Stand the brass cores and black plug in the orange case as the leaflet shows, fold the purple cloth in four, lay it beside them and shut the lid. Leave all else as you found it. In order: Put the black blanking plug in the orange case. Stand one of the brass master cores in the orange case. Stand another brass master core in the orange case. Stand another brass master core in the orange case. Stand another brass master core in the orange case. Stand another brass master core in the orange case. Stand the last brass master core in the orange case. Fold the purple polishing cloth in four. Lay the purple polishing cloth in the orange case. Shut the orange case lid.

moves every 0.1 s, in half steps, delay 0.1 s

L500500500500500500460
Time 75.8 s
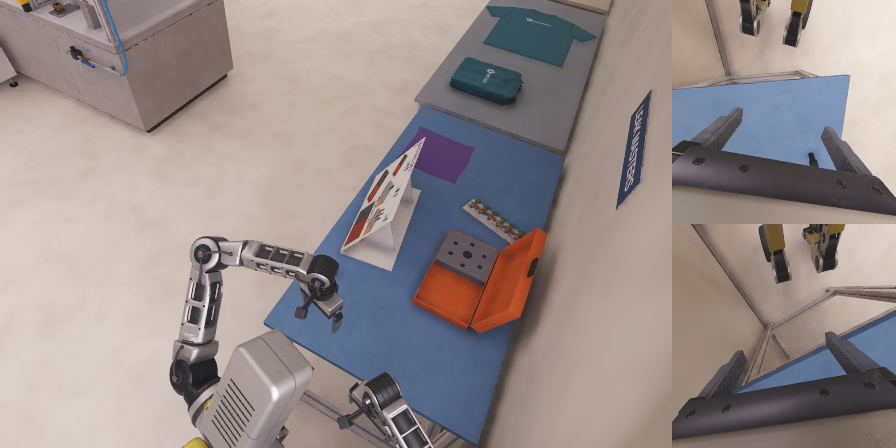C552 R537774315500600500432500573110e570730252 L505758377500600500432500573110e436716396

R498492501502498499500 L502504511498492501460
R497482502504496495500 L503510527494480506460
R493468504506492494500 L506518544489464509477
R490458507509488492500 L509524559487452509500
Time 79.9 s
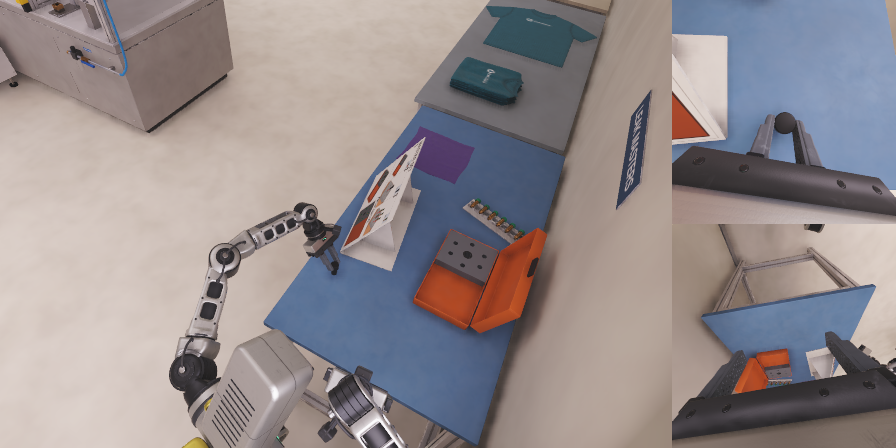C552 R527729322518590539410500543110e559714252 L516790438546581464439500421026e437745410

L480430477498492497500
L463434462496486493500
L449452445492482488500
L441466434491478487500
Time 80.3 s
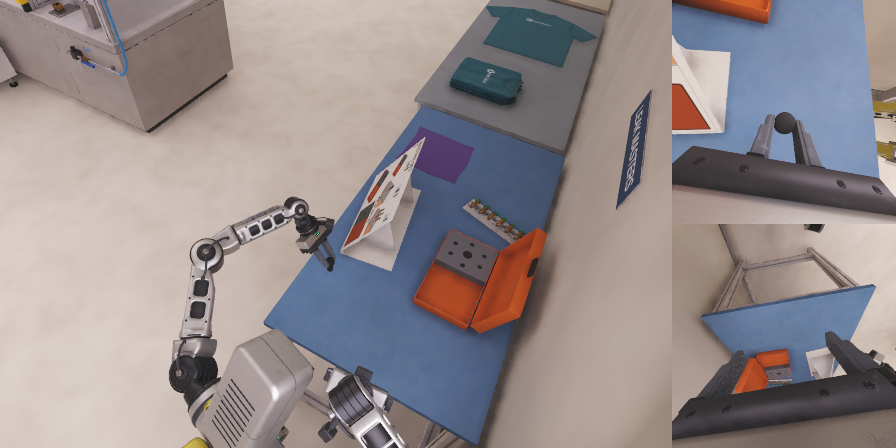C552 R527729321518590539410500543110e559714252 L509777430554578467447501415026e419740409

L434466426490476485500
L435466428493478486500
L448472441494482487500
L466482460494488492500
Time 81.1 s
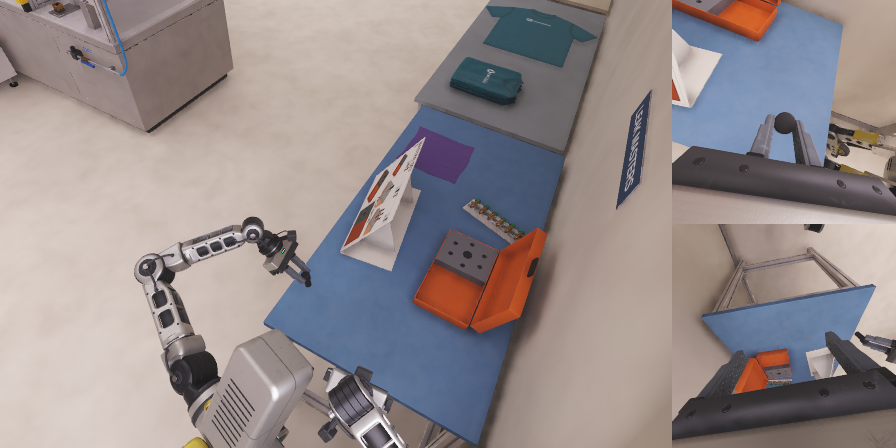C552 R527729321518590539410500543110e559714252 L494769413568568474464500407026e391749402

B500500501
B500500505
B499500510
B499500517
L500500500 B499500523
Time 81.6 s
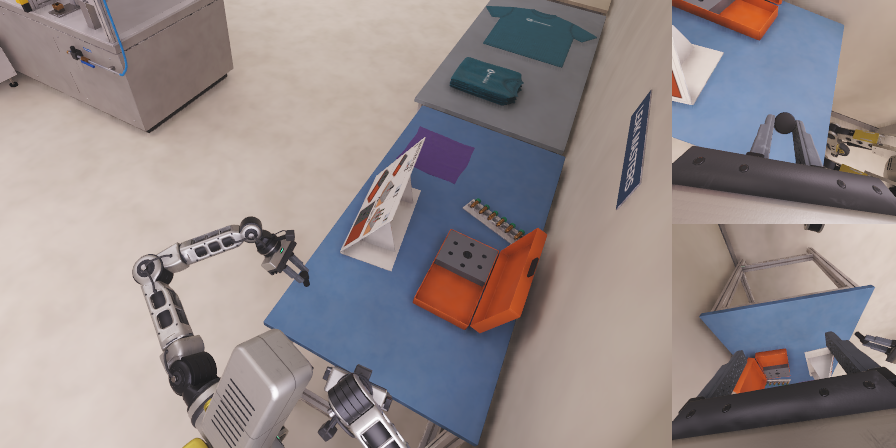C552 R526729323517590539409500541110e560714255 L491769414569568476466500406026e387749400

B498500529
L498500501 B498500535
B497500541
B497500546
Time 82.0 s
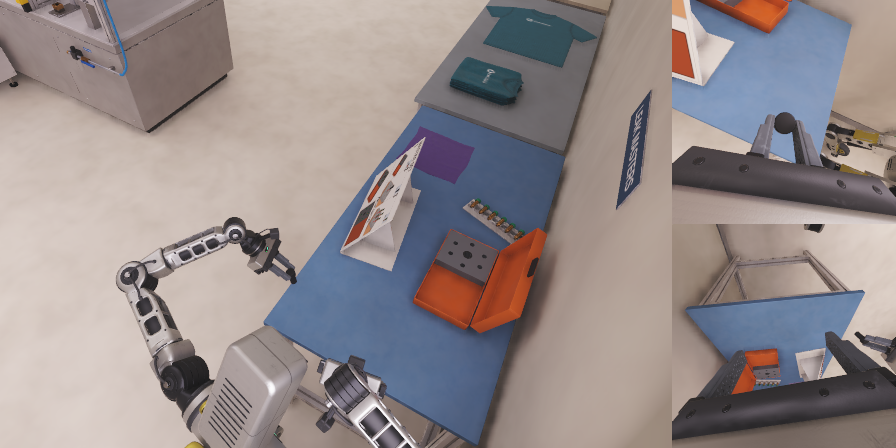C552 R522729329514590541405500532110e562714266 L478769416571568482476500403026e375749391

R498500501 B497500551
B497500556
L500500500500498500500 B496500560
L499500498 B496499564
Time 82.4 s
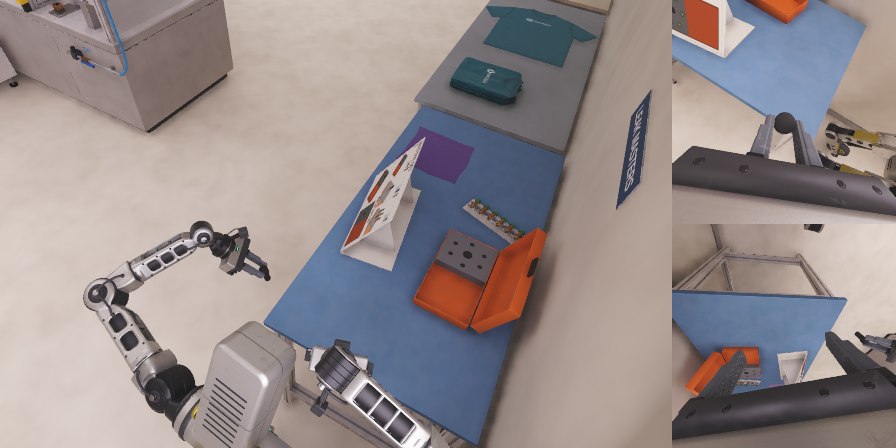C552 R514729339507590542401500516110e563714283 L456769417573568494492500400026e358749375

B496499568
L500500500 B496500572
B496500575
B495500577
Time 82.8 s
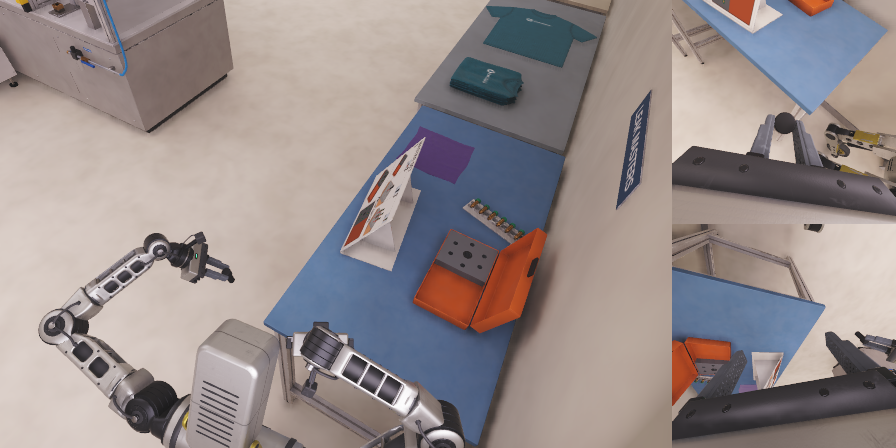C552 R500729348498590543400500494110e561714306 L427769412572568511514500401026e340749349

L500500500 B495500579
B495500581
B495499582
B495499583
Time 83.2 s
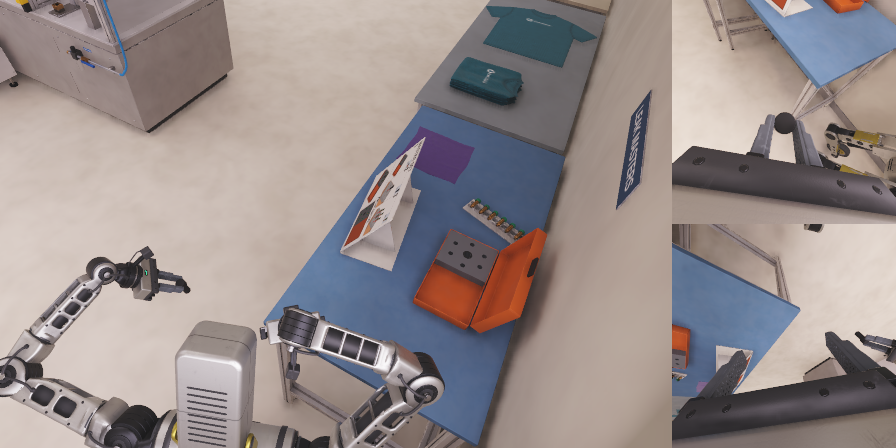C552 R483729356487590541405500470110e552714329 L396769400567568528538500408026e327750317

B495500583
B495500583
B495500583
B495499582
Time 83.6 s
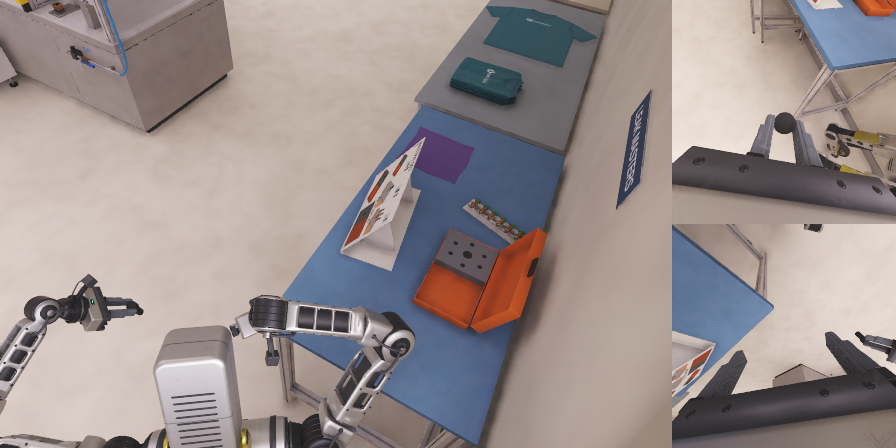C552 R461729359476590535417500444110e537714351 L365769376557568546563500423026e323750281

B495499579
B495500577
B496500575
B496500572
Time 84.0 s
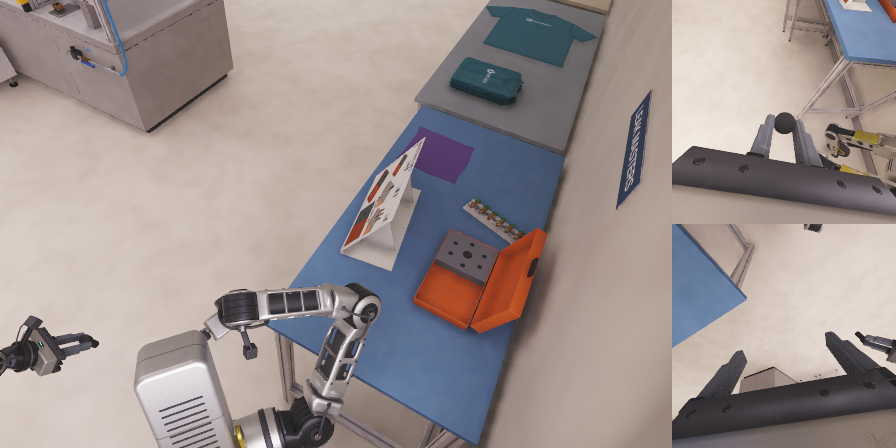C552 R445729357469590529431500427110e518714367 L348769353545568557578500438026e327749248

B496500569
B496500565
B496499561
B496499556
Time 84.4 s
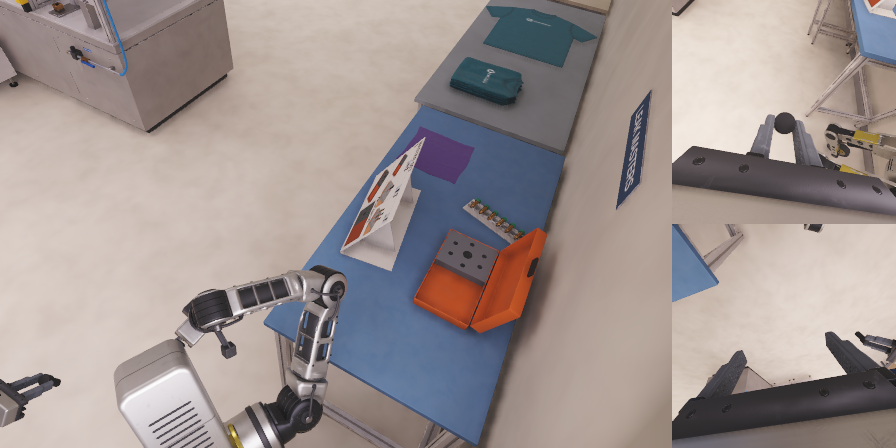C552 R430729352464590522448500415110e500714377 L335769328533568565590500455026e337749221

B497500552
B497500547
B498500541
L501500502 B498500536
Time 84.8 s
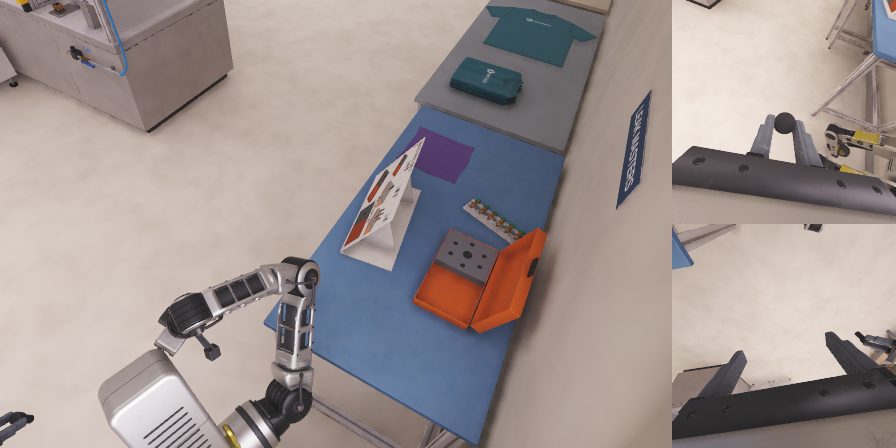C552 R420729346461590516462500408110e486714381 L330769307522568570595500470026e348749204

B498500530
L501500502 B498500524
R503500501 B499500518
L499500503500502500500 B500500512
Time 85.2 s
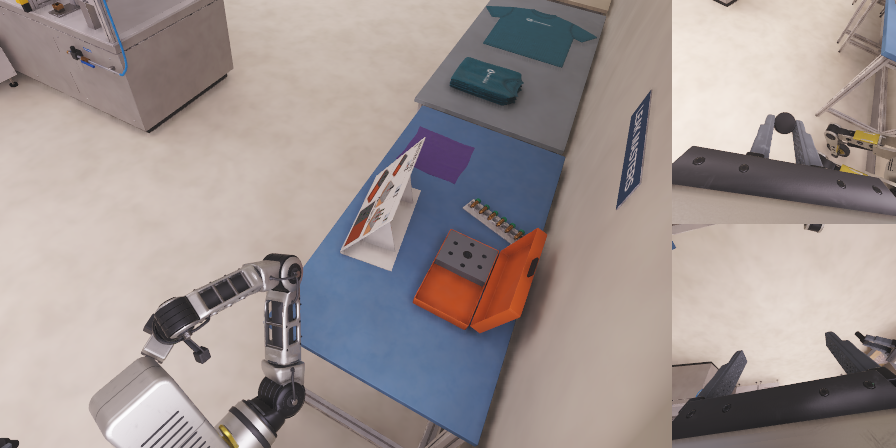C552 R415729342459590513470500405110e478714383 L329769296516568571598500478026e354749195

hold
hold
B503500497
B507500495
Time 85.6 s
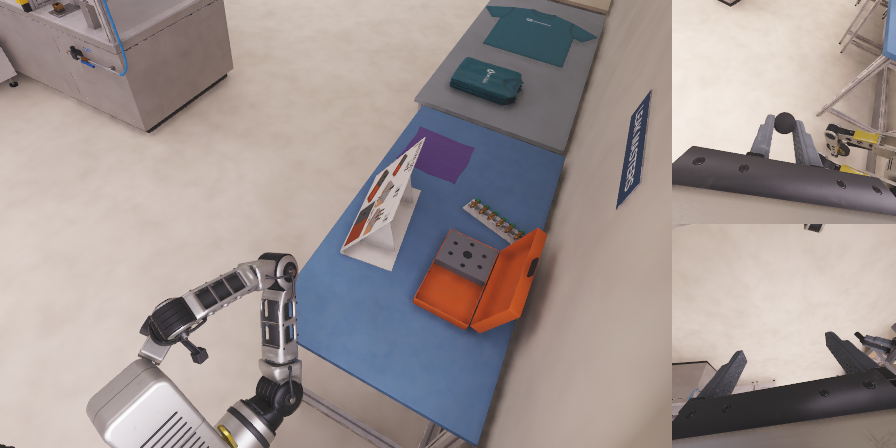C552 R414729342459590513471500404110e477714383 L328769295516568571598500479026e354749195

B511500493
L500500500 B514500491
B517500488
B521500486
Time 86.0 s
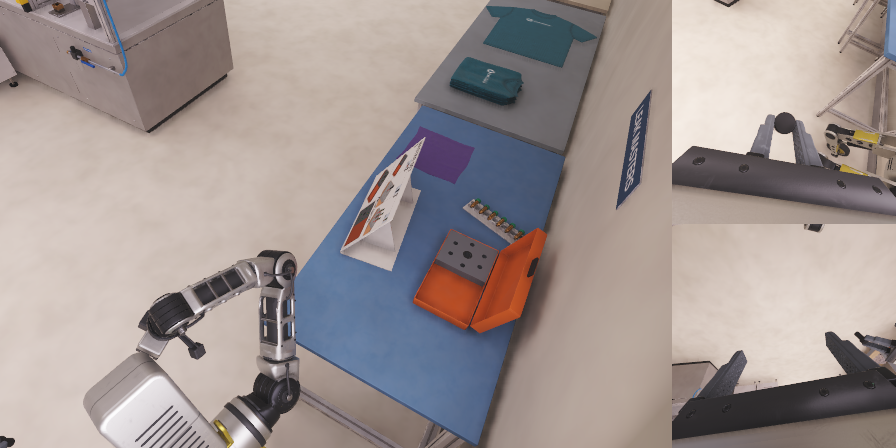C552 R411729346459590513469500405110e476714386 L325769301517568571597500476026e347749202

B524500483
B527499481
B530499479
R501500502 L499500503 B533499477
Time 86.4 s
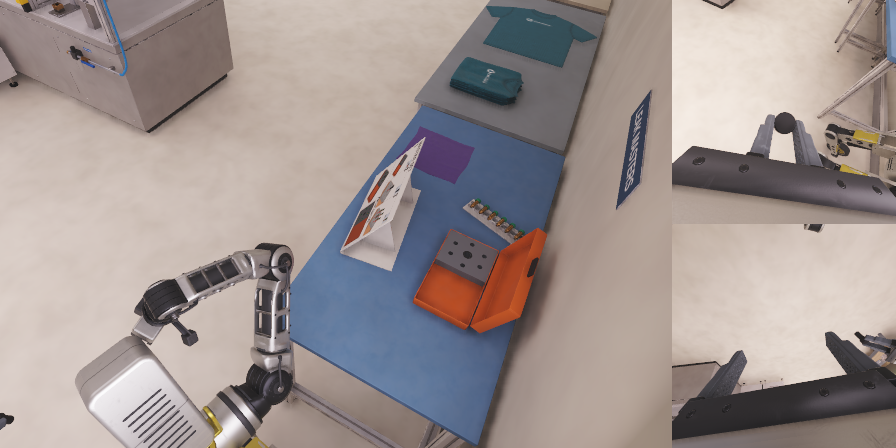C552 R407729355460590516464500407110e473714393 L318769316521568570596500471026e334749216

B536499475
B539499473
B542499471
B544499469
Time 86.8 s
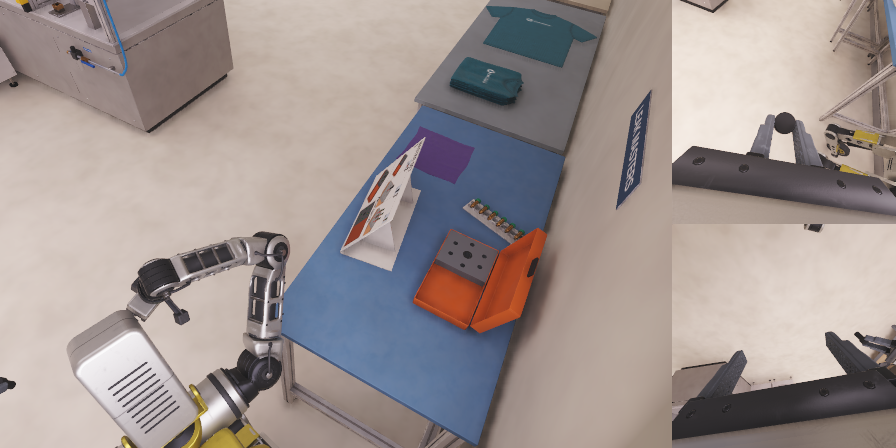C552 R401729370461590519456500410110e470714402 L309769338527568568593500463026e316749238

B547499467
B550498465
B552498463
B554498462
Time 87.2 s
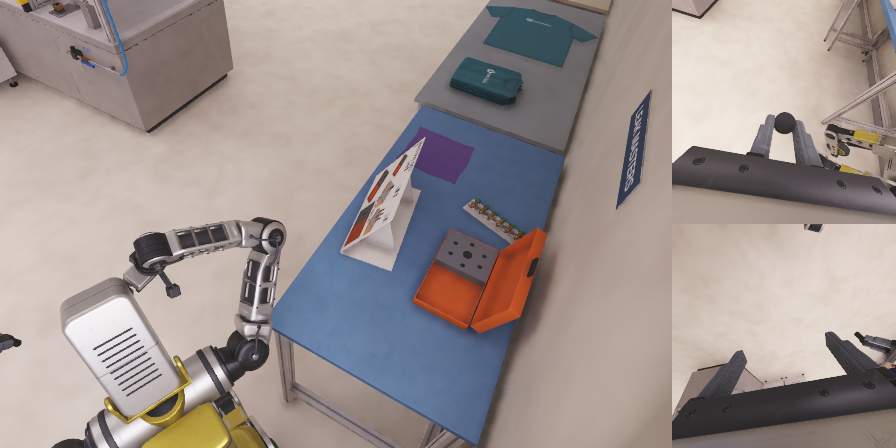C552 R395729390464590523447500415110e467714415 L300769367534568565589500454026e297749268

B557498461
B559498459
L501500502 B561498457
B563498456
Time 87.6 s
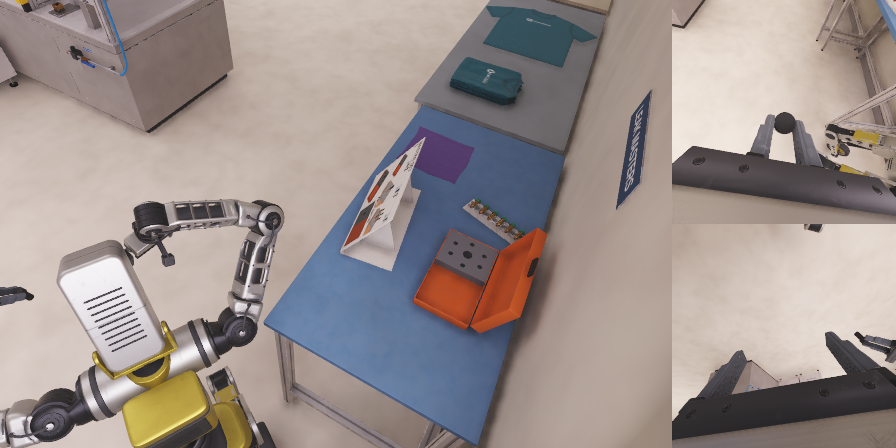C552 R390729414467590527437500422110e465714430 L293769403541568560582500443026e277749306

B565497455
B566497454
B567497452
B569497451
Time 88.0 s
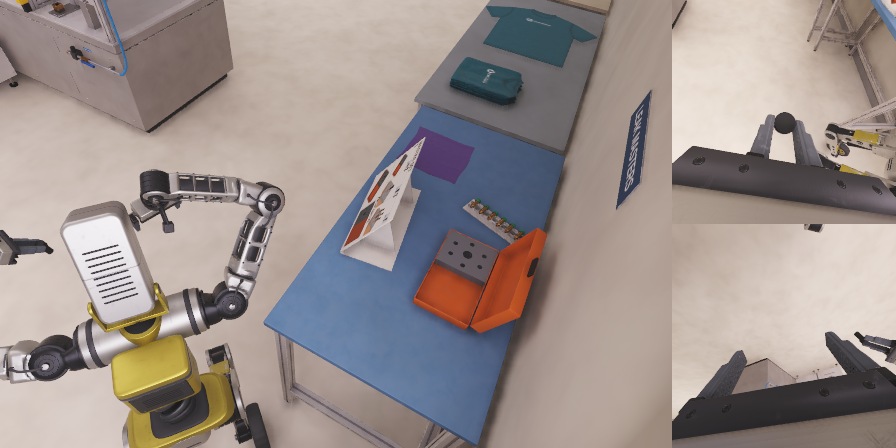C552 R389729445472590532425500434110e465714447 L292769450551568553572500431026e262749351

B571497451
B572497450
B572496449
B573496449
